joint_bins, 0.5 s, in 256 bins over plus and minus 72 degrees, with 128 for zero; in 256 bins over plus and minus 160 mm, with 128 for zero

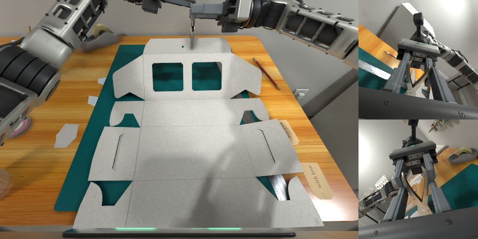R joints 82 34 -85 64 -3 61 -64, 565 -41 934, 0 100 2, 87 1 -50, 39. L joints 73 13 -44 51 -58 75 -37, 577 -28 956, -8 -98 -18, -87 -2 49, 43. Torso joints 229. Base. Head 0 54. Camera 113 0 1092, 58 0 -81, 0 -100 0

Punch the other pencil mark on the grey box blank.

128 128 128 128 128 128 128 142 128 128 128 128 128 128 128 114 128 128 128 128 128 128
